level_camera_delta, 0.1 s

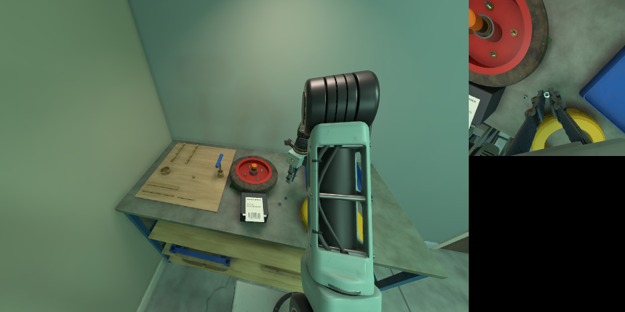R 276 586 506, 0 100 0, 78 0 63, 12. Base. Camera 1594, 0 65 76, 100 0 0

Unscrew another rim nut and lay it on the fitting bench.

R505534497501549500488 B500500500
